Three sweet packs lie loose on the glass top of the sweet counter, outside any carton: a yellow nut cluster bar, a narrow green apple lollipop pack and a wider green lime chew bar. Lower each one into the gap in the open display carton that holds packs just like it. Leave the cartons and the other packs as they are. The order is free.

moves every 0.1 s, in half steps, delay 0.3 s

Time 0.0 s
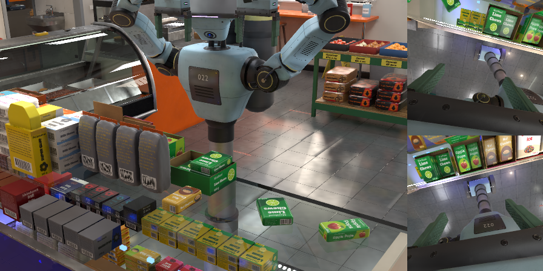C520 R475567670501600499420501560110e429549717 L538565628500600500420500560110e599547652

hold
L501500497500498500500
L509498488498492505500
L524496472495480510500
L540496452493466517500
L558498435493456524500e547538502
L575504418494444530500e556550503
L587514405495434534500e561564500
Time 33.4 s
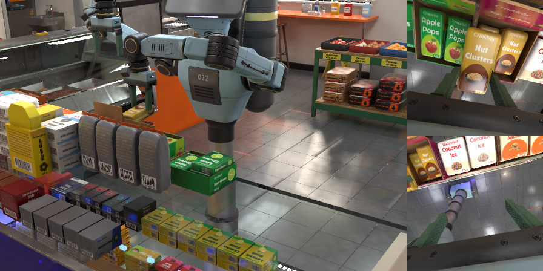C520 R411588718500600499420501560110e394569782 L441626665499600498420500560058e510573635

L497536499
L500536500501500502500
L498530501
L494518506
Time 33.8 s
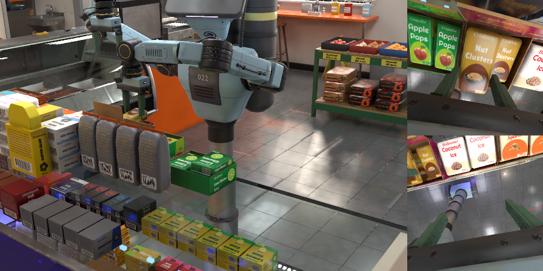C520 R411587718500600499420501560110e394569782 L439633665498600498420500561058e507577635

L489508510
L492508507
L497512503e497498503
L502516499
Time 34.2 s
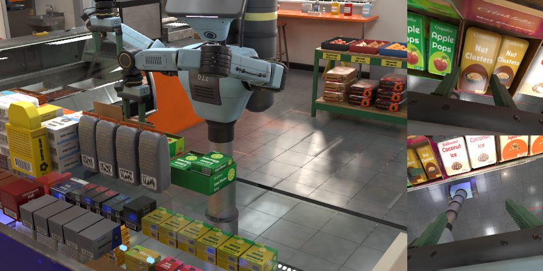C520 R411587718500600499420501560110e394569782 L437637666498600498420499560058e506579635

L502518499
L502514499
hold
hold
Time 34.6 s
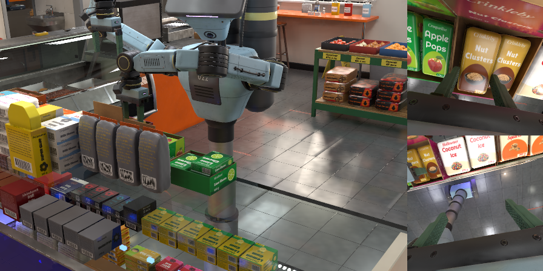C520 R411587718500600499420501560110e394569782 L437640666498600498420499561058e506580635

hold
L500500500500500500510
L500500500500500500505
hold
hold
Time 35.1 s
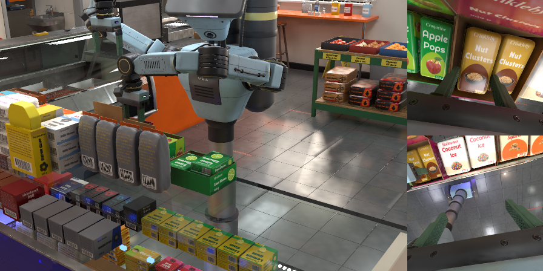C520 R411588718500600499420501560110e394569782 L437642666498600498420499561058e506580635

L499492498
L497480499
L498464501499500498500
L498448501
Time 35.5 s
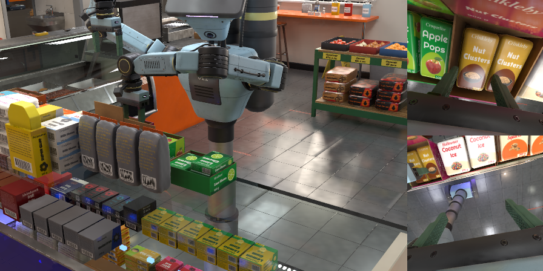C520 R411588718500600499420501560110e394569782 L437642666498600498420499561063e506580635

L498434501
L500422500
L500420500
L500426500
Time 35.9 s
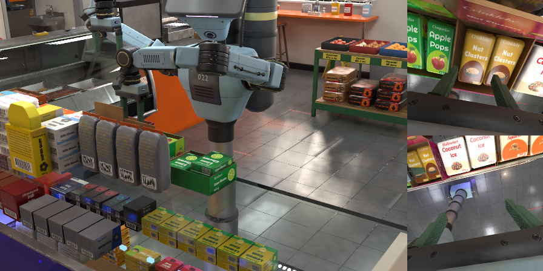C520 R411588718500600499420501560110e394569782 L437630666498600498420500560063e506575637

L500440500
L500458500
L500474500
hold
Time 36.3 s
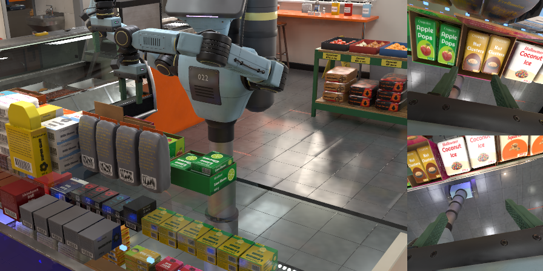C520 R411587718500600499420501560110e394569782 L437615666498600498420500561063e507569641

hold
L498500501
hold
L500500500
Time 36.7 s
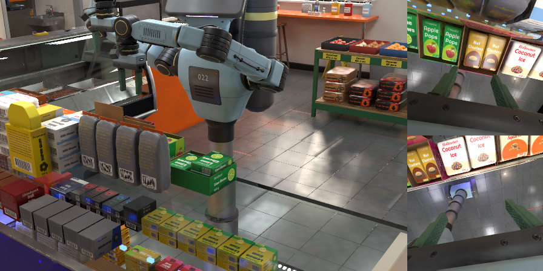C520 R411588718500600499420501560110e394569782 L437611666499600498420500560063e507568641

hold
hold
hold
hold
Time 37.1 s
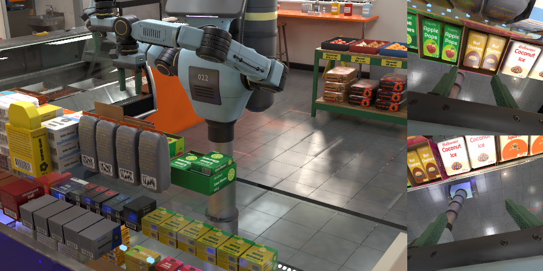C520 R411587718500600499420501560110e394569782 L437611666499600498420500560063e507568642

hold
hold
hold
hold
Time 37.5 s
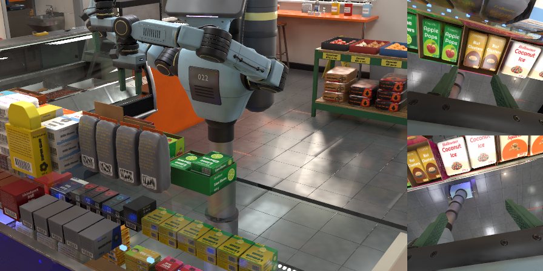C520 R411588718500600499420501560110e394569782 L437611666498600498420500560063e507568642

hold
hold
hold
hold
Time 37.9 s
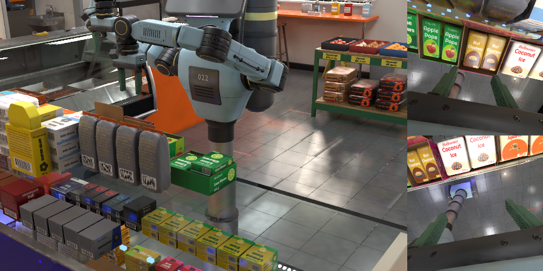C520 R411588718500600499420501560110e394569782 L437611666498600498420500560063e507568642

done
